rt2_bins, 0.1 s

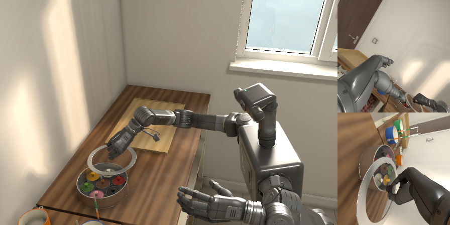R 660 -144 970, 59 -24 -77, 37 93 -1, 11, tips 15 28 124, 15 62 126, 7 45 63, -10 42 56, -22 41 51. L 354 302 1218, 59 -80 -14, -79 -53 -29, 96, tips 15 12 123, 21 -106 124, 4 -106 125, -13 -107 122, -28 -104 102. Base. Camera 465 926 1858, -4 -84 -53, -100 4 1

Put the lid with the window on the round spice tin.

0 135 145 126 128 128 134 255 128 128 128 128 128 128 128 128 128 128 128 128 128 128 128 128 128 128 128 128 128 0 128 128 128 128 128 128 128 128 128 128 128 128 128 128 128 128 128 128
